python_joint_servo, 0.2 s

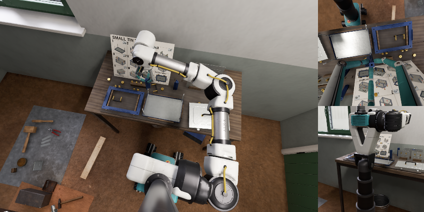R joints 94 -5 -79 87 95 -99 36, 482 225 236, -5 4 -100, 55 84 0, 14, tips 0 -13 199, 13 7 199, -11 7 199. Torso joints 401. Base. Camera 44 15 1050, 34 11 -93, 29 -96 0
arm.servo_j([1.633, -0.085, -1.383, 1.513, 1.652, -1.721, 0.621])
arm.gripper.move(0.014)
arm.move_thumb(0.000, -0.013, 0.199)
arm.move_index(0.013, 0.007, 0.199)
arm.move_middle(-0.011, 0.007, 0.199)
torso.move(0.401)
base.move(0.000, 0.000, 0.000)

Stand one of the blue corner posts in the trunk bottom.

arm.servo_j([1.626, -0.083, -1.388, 1.516, 1.646, -1.716, 0.622])
arm.gripper.move(0.000)
arm.move_thumb(0.001, -0.003, 0.196)
arm.move_index(0.002, -0.003, 0.194)
arm.move_middle(-0.005, 0.004, 0.197)
